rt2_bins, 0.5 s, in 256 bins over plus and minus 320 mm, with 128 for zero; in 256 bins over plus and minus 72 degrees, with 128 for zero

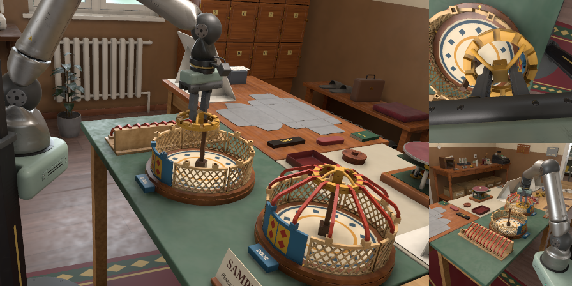R 73 -501 221, 0 0 -100, -81 59 0, 26. Base. Camera -963 -712 596, 91 14 -39, 19 -98 10

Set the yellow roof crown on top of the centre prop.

0 167 127 123 128 127 178 255 128 128 128
